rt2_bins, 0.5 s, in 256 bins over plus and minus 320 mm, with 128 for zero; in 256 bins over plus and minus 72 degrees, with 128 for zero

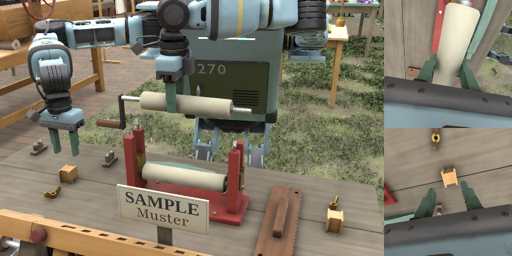R 451 -413 99, 0 0 -100, -13 -99 0, 49. L 495 -81 271, 0 0 -100, -99 12 0, 44. Base. Camera 1338 129 581, -90 -18 -39, -19 98 -1

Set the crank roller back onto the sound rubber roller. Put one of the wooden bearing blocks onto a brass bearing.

0 128 126 120 128 128 128 141 128 125 101 128 128 127 177 128 128 128
